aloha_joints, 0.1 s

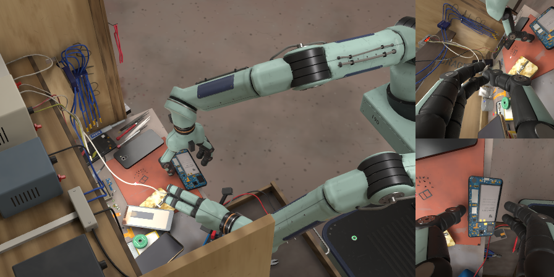R joints -14 73 -61 71 30 65 122, 707 -380 26, 2 0 -100, -100 0 -2, 80, tips 0 -52 177, 15 51 178, -15 51 178. L joints -18 81 -11 62 100 58 -136, 821 -227 150, 46 -88 -15, -46 -8 -89, 0, tips 0 8 174, 15 -7 177, -15 0 175. Torso joints 533. Camera 1133 664 1650, -26 -54 -80, -88 47 -3
[-0.317, 1.412, -0.200, 1.086, 1.750, 1.013, -2.369, 0.00, 0.000, 0.008, 0.174, 0.015, -0.007, 0.177, -0.015, 0.000, 0.175, -0.246, 1.266, -1.071, 1.236, 0.520, 1.137, 2.126, 0.53, 0.000, -0.052, 0.177, 0.015, 0.051, 0.178, -0.015, 0.051, 0.178, 0.533]

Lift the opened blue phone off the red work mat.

[-0.317, 1.411, -0.200, 1.087, 1.750, 1.013, -2.370, 0.00, 0.000, -0.016, 0.161, 0.015, 0.021, 0.161, -0.015, 0.017, 0.165, -0.272, 1.232, -1.045, 1.342, 0.633, 0.985, 2.106, 0.55, 0.000, -0.053, 0.177, 0.015, 0.052, 0.178, -0.015, 0.052, 0.178, 0.533]
